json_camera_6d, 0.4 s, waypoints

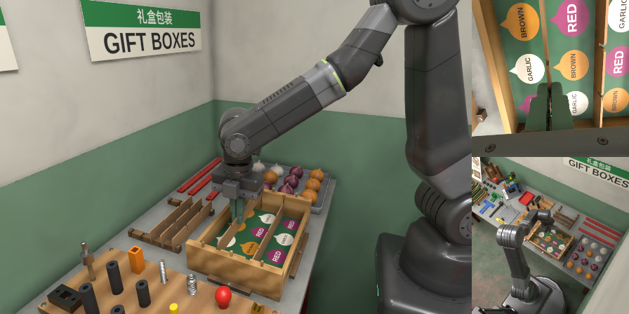R 4 144 687, 0 91 41, 91 17 -38, 2. Base. Camera 499, 0 -92 -40
{"arm": {"position": [0.004, 0.144, 0.687], "rotation": [0.416, -0.372, 0.830, 0.910, 0.165, -0.381], "gripper": 0.002}, "base": [0.000, 0.000, 0.000]}

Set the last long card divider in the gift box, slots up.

{"arm": {"position": [0.005, 0.184, 0.705], "rotation": [0.416, -0.371, 0.830, 0.909, 0.166, -0.382], "gripper": 0.003}, "base": [0.000, 0.000, 0.000]}
